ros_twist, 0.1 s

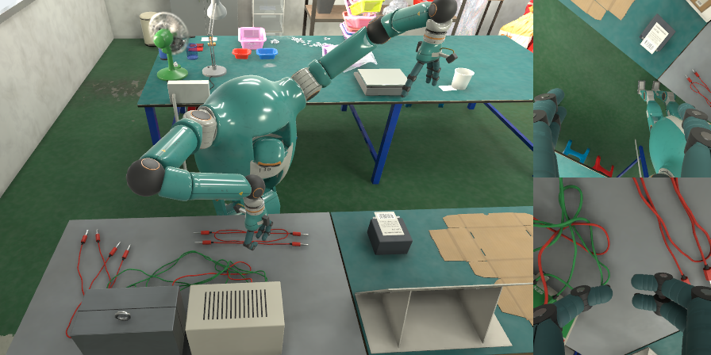R 338 -215 116, 9 3 -100, -35 94 -1, 19, tips 0 -19 130, 12 17 131, -12 18 131. L 398 382 522, 0 0 -100, 0 -100 0, 126, tips 0 75 145, 12 -74 147, -12 -74 147. Base. Camera 947 -673 1052, -59 47 -65, 61 79 2

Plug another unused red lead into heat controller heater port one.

right_twist: {linear: {x: 0.039, y: 0.268, z: -0.032}, angular: {x: -0.05, y: 0.01, z: 0.71}}
right_gripper: {position: 0.019}
right_thumb: {thumb_x: 0.000, thumb_y: 0.000, thumb_z: 0.000}
right_index: {index_x: 0.000, index_y: 0.000, index_z: 0.000}
right_middle: {middle_x: 0.000, middle_y: 0.000, middle_z: 0.000}
left_twist: {linear: {x: 0.000, y: 0.000, z: 0.000}, angular: {x: 0.00, y: 0.00, z: 0.00}}
left_gripper: {position: 0.126}
left_thumb: {thumb_x: 0.000, thumb_y: 0.000, thumb_z: 0.000}
left_index: {index_x: 0.000, index_y: 0.000, index_z: 0.000}
left_middle: {middle_x: 0.000, middle_y: 0.000, middle_z: 0.000}
cmd_vel: {linear: {x: 0.000, y: 0.000}, angular: {z: 0.00}}
